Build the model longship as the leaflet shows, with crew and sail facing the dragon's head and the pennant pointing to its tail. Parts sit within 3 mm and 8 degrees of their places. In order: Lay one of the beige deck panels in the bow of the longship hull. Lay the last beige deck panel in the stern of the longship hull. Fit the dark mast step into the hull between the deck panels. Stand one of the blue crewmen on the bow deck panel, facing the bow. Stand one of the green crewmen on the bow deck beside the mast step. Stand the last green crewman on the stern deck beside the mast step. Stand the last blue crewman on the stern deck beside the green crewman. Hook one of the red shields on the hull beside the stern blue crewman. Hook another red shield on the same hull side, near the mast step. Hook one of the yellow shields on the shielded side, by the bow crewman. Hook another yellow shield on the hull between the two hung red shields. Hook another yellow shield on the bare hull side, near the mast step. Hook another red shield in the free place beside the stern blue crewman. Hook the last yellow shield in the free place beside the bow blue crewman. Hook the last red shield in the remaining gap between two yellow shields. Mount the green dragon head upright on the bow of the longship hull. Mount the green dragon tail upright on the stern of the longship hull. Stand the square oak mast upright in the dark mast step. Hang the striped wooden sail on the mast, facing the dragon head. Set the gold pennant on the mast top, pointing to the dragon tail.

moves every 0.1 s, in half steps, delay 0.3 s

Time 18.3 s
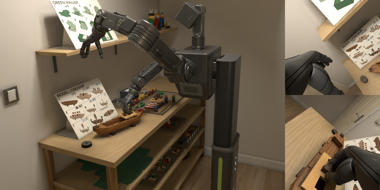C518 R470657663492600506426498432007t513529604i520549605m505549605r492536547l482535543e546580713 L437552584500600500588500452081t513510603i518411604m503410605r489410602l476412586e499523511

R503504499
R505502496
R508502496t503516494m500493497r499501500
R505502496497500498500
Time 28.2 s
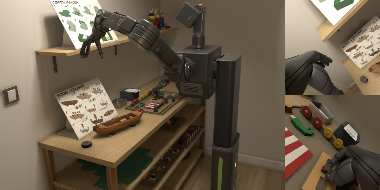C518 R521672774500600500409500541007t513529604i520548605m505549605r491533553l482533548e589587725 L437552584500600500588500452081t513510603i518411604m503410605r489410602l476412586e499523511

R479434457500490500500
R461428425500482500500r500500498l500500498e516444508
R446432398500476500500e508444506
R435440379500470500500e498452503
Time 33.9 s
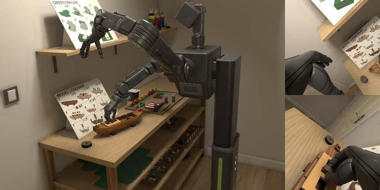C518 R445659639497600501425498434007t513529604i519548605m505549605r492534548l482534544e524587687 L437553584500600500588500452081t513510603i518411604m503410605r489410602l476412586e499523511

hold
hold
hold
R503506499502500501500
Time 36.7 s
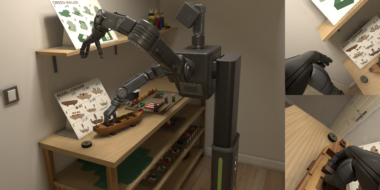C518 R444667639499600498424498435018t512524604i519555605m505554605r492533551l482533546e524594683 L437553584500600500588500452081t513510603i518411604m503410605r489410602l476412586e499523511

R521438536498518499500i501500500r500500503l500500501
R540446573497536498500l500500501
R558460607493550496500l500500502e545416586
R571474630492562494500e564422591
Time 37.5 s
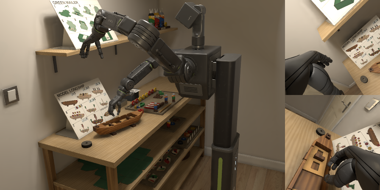C518 R454655659500600495407498463019t512524604i520555605m505555605r492534555l482533550e534574704 L437552584500600500588500452081t513510603i518411604m503410605r489410602l476412586e499523511

R578496645491570499500e612516563
R578496645493570500500e608512551
R578496642492570502500e603508541
R578498642492570502500e595512531
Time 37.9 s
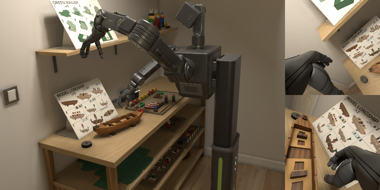C518 R467653683498599489400498504019t512524604i520555605m505555605r492534555l482533550e554576718 L437552584500600500588500452081t513510603i518411604m503410605r489410602l476412586e499523510

R578500642492570502500e592508524
R578502642493570503500e583504517
R576502641494570506500
R577504639494570506500
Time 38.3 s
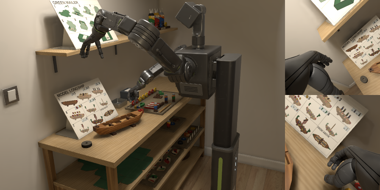C518 R480652708492599486410499545019t512524604i520555605m505555605r492534555l482533550e572577724 L437552584500600500588500452081t513510603i518411604m503410605r489410602l476412586e499523510

R577504639494570506500
R577504639496570507500
R577506639498570506500e533500501
R577508639498570506500
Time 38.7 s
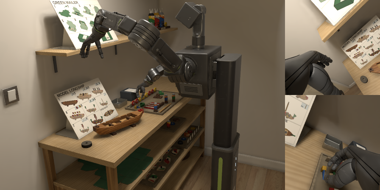C518 R493653733483598487437500577019t512524604i520555605m505555605r492534555l482533550e585578726 L437552584500600500588500452081t513510603i518411604m503410605r489410602l476412586e499523511

R577508639500570507500
R576512638499570509500
R573514634500570510500
R568516624502566508500e474514499
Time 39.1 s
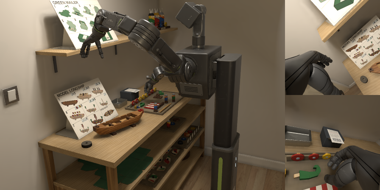C518 R506654757475596493474500597019t512524604i520555605m505555605r492534555l482533550e591579726 L437552584500600500588500452081t513510603i518411604m503410605r489410602l476412586e499523511

R562518612503558507500
R550520594502548504500
R541526576502540504500
R526532547502526504500
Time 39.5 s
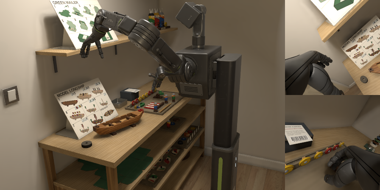C518 R518657781469595504515500599019t512524604i520555605m505555605r492534555l482533550e589581726 L437552584500600500588500452081t513510603i518411604m503410605r489410602l476412586e499523511

R513534523
R504524505
R500510500501502498500
R499502497
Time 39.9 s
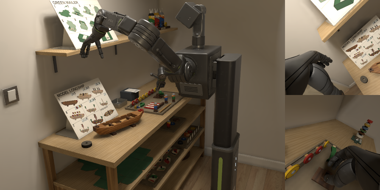C518 R525662794468594512536501593019t512524604i520555605m505555605r492534555l482533550e583585725 L437552584500600500588500452081t513510603i518411604m503410605r489410602l476412586e499523511

hold
hold
hold
hold
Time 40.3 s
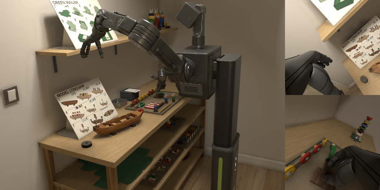C518 R525664794469594512537500593019t512524604i520555605m505555605r492534555l482533550e582587725 L437552584500600500588500452081t513510603i518411604m503410605r489410602l476412586e499523511

R499498494
hold
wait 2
Rt500498500i500503500m500502500
Rt500492500i500508500m500508500
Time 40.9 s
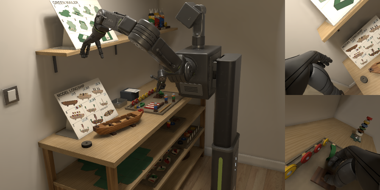C518 R525664794469594513537500593019t512524604i520555605m505555605r492534555l482533550e582587725 L437552584500600500588500452081t513510603i518411604m503410605r489410602l476412586e499523511

Rt500490500i500510500m500510500
Rt500492500
hold
hold
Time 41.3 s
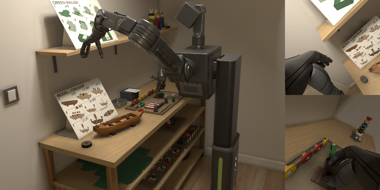C518 R525664794469594513537500593032t512517604i520562605m505562605r492534555l482533550e582587725 L437552584500600500588500452081t513510603i518411604m503410605r489410602l476412586e499523511

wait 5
R503512499502498501500
R506528499501496503500
R506538499
R506536499
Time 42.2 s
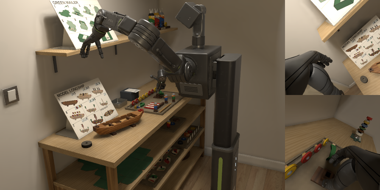C518 R525664794469594513537500593039t512513604i520565605m505565605r492534555l482533550e582587724 L437552584500600500588500452081t513510603i518411604m503410605r489410602l476412586e499523511

R503524499
hold
hold
R502498497
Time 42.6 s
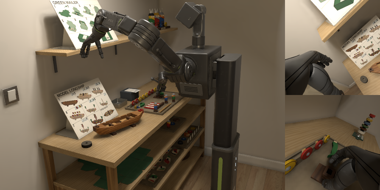C518 R526671794467594512535500594039t512513604i520565605m505565605r492534555l482533550e580591723 L437552584500600500588500452081t513510603i518411604m503410605r489410602l476412586e499523511

hold
Rt500503500i500498500m500498500
Rt500509500i500492500m500492500
Rt500506500i500493500m500493500
Rt501506499i499497499m500498499r500500499
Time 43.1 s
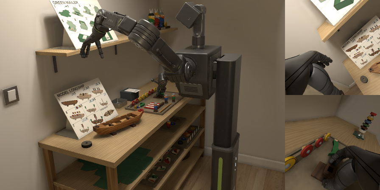C518 R526672794467594512535500594039t512514604i520565605m505565605r492534555l482533550e580591723 L437552584500600500588500452081t513510603i518411604m503410605r489410602l476412586e499523511

Rt501500500i500498500m500499500r499500500
Rt500503500i500496500m500496500
hold
Rt500499500i500498500m500495500
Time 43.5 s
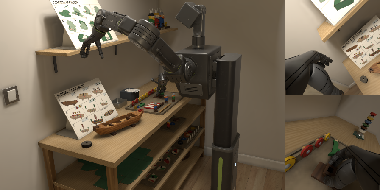C518 R525672794467594512535500594026t513521604i520559605m505559605r492534555l482533550e580591723 L437552584500600500588500452081t513510603i518411604m503410605r489410602l476412586e499523511

Rt500505499i499498500m500499500
Rt501512497i499496499m500497498r501500498l501500498
R501496498t501517495i499494498m500496497
R501484498t501515496m500495498r500500497
R501468496500498500500i499492498m499493498l501500498
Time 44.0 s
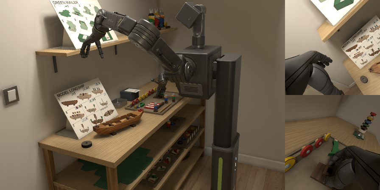C518 R526671794467594512535500594023t513521604i520556606m505556605r491534555l482533550e580591723 L437552584500600500588500452081t513510603i518411604m503410605r489410602l476412586e499523511

R493448478500490500500m499492498r500500498
R481434456500478500500r500500498l500500498e543452515
R466430426500460500500
R453432398500444500500r500500498l500500498
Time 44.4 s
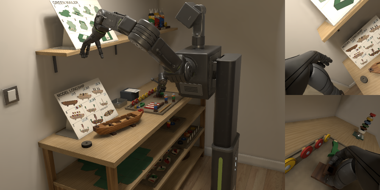C518 R525668794467594512535500594021t512523604i520557605m505557605r492534552l483533547e582588724 L437552584500600500588500452081t513510603i518411604m503410605r489410602l476412586e499523511

R443440377500432500500
R438448366500426500500r500500498l500501498
R434458361498424499500
R431464359497422501500e514482500
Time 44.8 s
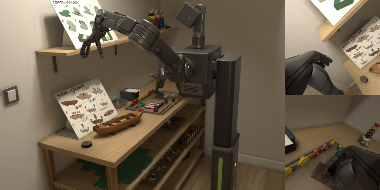C518 R519657781466594504511500599021t512522604i520556605m505556605r492533550l482533545e593580726 L437552584500600500588500452081t513510603i518411604m503410605r489410602l476412586e499523511

R432470358497422501500r500501499l500501499e499484502
R431472356499420502500e486486503
R432476355499420502500e473486504
R429478355497420501500
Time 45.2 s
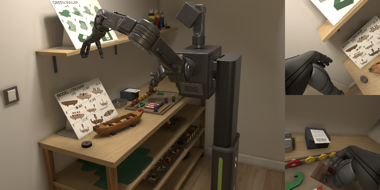C518 R508650757468594489467500594021t512522604i520556605m505556605r492533548l482534544e597577726 L437552584500600500588500452081t513510603i518411604m503410605r489410602l476412586e499523511

R429482355498420499500r499501499l500501500
R429486355498420499500
R430488354499420502500
R428490353499420502500e402484492
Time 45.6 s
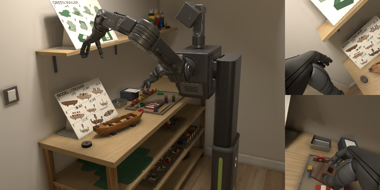C518 R496646732477594475428500569021t512522604i520556605m505556605r492534548l482535543e591575726 L437552584500600500588500452081t513510603i518411604m503410605r489410602l476412586e499523511

R428492353499420502500
R428494353499420502500
R428498353497422501500
R429500351497422501500
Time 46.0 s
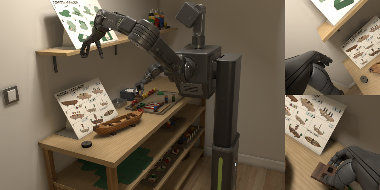C518 R484645707491594467404501529021t512522604i520556605m505556605r491535547l481535543e576573725 L437552584500600500588500452081t513510603i518411604m503410605r489410602l476412586e499523511

R429504351497422501500
R431510352499422502500e375554425
R436516363499428502500e378552413
R443522374499434502500e388548402
